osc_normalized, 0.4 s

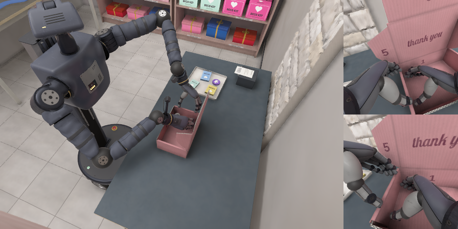R 561 122 33, 2 71 -71, 100 -4 -2, 81, tips 15 -1 125, 21 95 125, 4 95 125, -13 96 122, -28 95 107. L 565 149 93, -1 -42 -91, -100 -2 2, 80, tips 17 1 124, 22 -94 125, 4 -94 125, -12 -94 121, -28 -96 107. Base. Camera 733 -561 987, -21 57 -80, 93 36 1

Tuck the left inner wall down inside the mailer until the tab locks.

[-0.005, -0.235, 0.086, -0.277, -0.052, 0.112, -0.68, 0.000, 0.000, 0.000, 0.000, 0.000, 0.000, 0.000, 0.000, 0.000, 0.006, 0.001, -0.002, 0.000, 0.000, 0.000, 0.007, -0.001, 0.140, 0.000, 0.000, 0.000, -0.40, 0.007, -0.042, -0.002, 0.007, 0.052, -0.003, 0.000, 0.044, 0.001, 0.000, 0.049, 0.000, -0.002, 0.041, 0.016, 0.000, 0.000, 0.000]
